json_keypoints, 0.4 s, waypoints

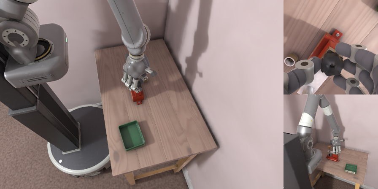R 446 -99 139, 0 0 -100, -84 -53 0, 34, tips 0 -27 175, 30 16 176, 0 30 178, -30 16 176. Camera 341 -594 798, 14 54 -83, 97 -25 0
{"arm": {"points": [446.6, -98.8, 259.5, 468.9, -84.8, 139.4, 423.6, -113.5, 139.5], "thumb": [0.0, -27.1, 175.3], "index": [30.3, 15.6, 175.7], "middle": [0.0, 29.8, 178.2], "ring": [-30.3, 16.0, 175.8]}}

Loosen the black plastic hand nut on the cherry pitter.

{"arm": {"points": [444.0, -100.2, 260.0, 452.8, -82.2, 140.0, 435.0, -118.1, 140.0], "thumb": [0.0, -25.9, 174.5], "index": [30.3, 20.6, 176.7], "middle": [0.0, 25.0, 177.3], "ring": [-30.3, 21.0, 176.8]}}
